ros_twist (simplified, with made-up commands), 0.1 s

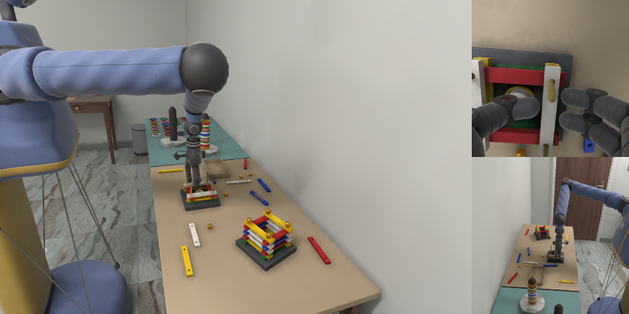R 618 -157 60, 0 1 -100, 6 100 1, 23, tips 0 -24 159, 15 21 160, -15 22 160. Base. Camera 355 -1170 644, 38 84 -40, 92 -39 5

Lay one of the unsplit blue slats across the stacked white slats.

twist: {linear: {x: 0.012, y: 0.006, z: 0.219}, angular: {x: 0.01, y: 0.00, z: -0.18}}
gripper: {position: 0.023}
thumb: {thumb_x: 0.000, thumb_y: 0.000, thumb_z: 0.000}
index: {index_x: 0.000, index_y: 0.000, index_z: 0.000}
middle: {middle_x: 0.000, middle_y: 0.000, middle_z: 0.000}
cmd_vel: {linear: {x: 0.000, y: 0.000}, angular: {z: 0.00}}
